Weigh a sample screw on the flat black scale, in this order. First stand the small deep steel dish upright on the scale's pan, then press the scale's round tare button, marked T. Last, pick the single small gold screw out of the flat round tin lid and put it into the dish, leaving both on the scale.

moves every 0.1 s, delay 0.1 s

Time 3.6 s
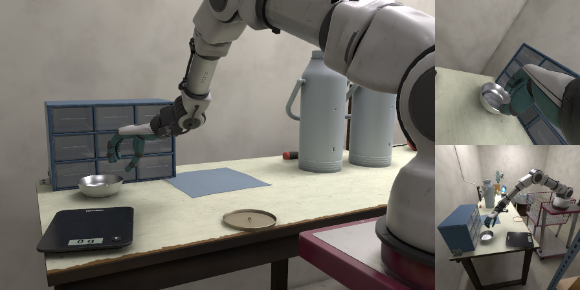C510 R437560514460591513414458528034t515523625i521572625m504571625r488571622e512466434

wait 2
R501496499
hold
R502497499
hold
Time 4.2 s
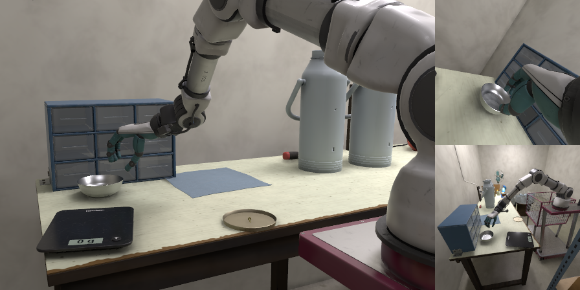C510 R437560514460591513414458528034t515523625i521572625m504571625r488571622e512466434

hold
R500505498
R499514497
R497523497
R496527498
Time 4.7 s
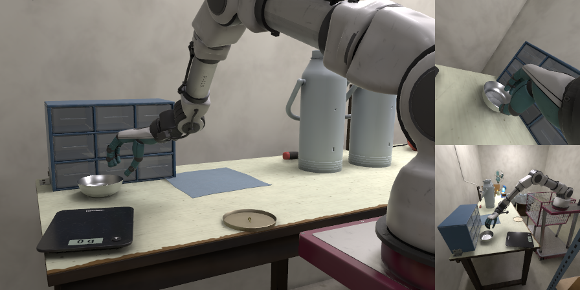C510 R436564514460591513414458528034t515523625i521572625m504571625r488571622e511467434

R494526499
R493520501t500504500i500497501m500495500r500496500
R494512501
R497506501t500504500i500496500
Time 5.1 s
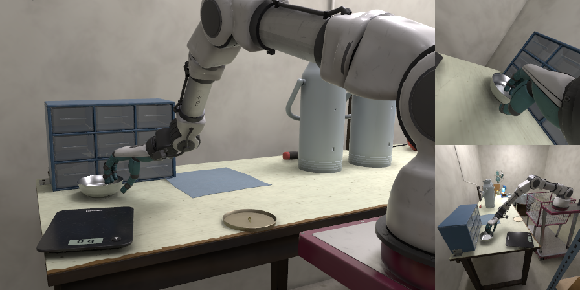C510 R433575514460591513414458528030t515524625i521570626m504569625r488569622e509476437

R499502500t500504499
Rt500501500i500498500
Ri500499500
Rt500503500i500495500m500495500r500495500
Rt500504500i500494500
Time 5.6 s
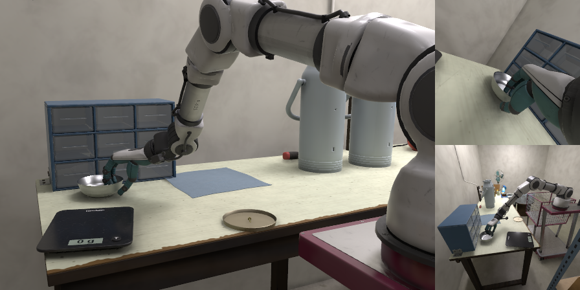C510 R433577514460591513414458528024t515528624i521567626m504566625r488567622e508479437

Rt500505500m500495500r500494500
Rt500504500i500494500m500495500r500494500
Rt500504500i500494500m500495500r500494500
Rt500504500i500494500m500495500r500494500
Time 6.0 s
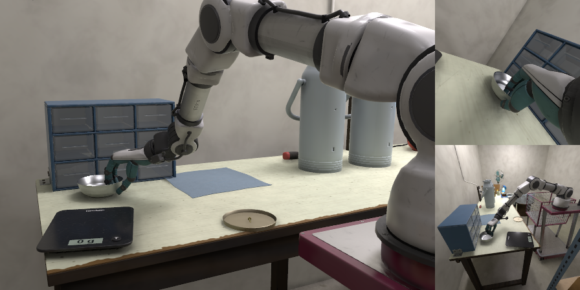C510 R433577514460591513414458528012t515533624i521559626m504559626r488560622e508479437

Rt500504500i500494500m500494500r500494500
Rt500505500i500494500m500494500r500497500
Rt500503499i500497499m500499499r500498499
Rt500510496i499494497m500499498r500497499
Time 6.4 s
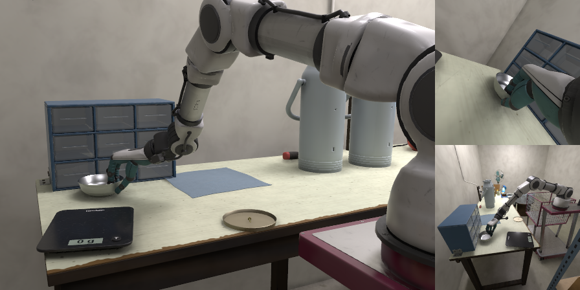C510 R433577514460591513414458528002t516536625i521554627m504552626r487554622e508479437

Rt501517493i499490495m500498498
Rt502521492i499492495m500497498r501497499
R502497499t502523491i500491495m500495498r501496498
R503496496i500489495
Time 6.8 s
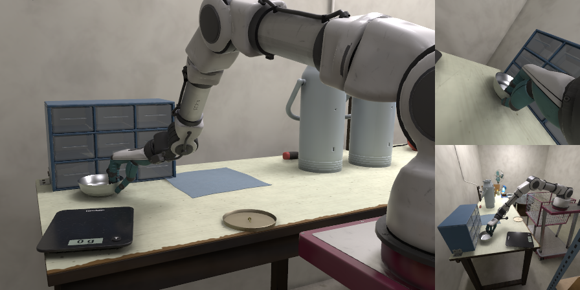C510 R433577514460591513414458528000t516538624i520552626m504551623r488554622e508479437

R504495493i499486494
R505490491t501520492i498485494r500497499
R505484491
R504480492500500502500
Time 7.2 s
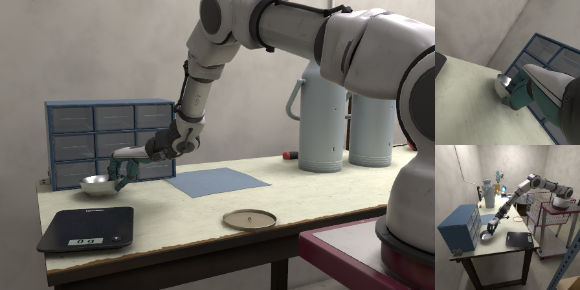C510 R434574511460591513414458528000t516539624i520553626m504550623r488553621e509475436

R504478494501500503500
R504481496501500503500
R503486496501500503500
R502492498
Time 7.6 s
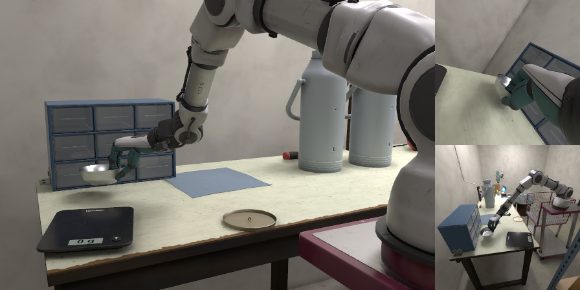C510 R435566509456589514416454528000t516539624i521553626m504550624r487553622e510468434

R502496499
hold
hold
R503498491500498500500
R505498481500496500500t500519492m501496498r501497499
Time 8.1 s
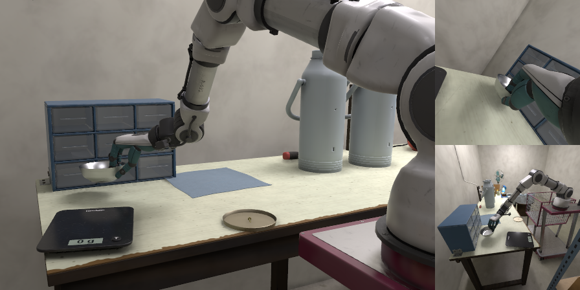C510 R435565509456588515416453528000t516539624i521553626m504550624r487553622e511467434

R507498471500494500500e504489497
R509498464500491500500
R511498457500490500500t500520492i499484493m500495498
R511498453500490500500t500523491i499482492r500496498
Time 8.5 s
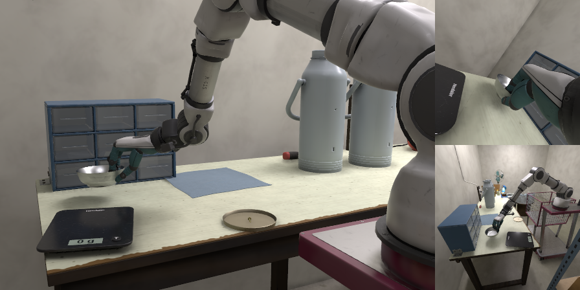C510 R438565497455589511414453520000t516539624i521553626m505550624r488553622e512461432

R511498450499489500500t501525489i499481491m500494497
R512498450499489499500
R512498449500490499500
R512498450500490500500
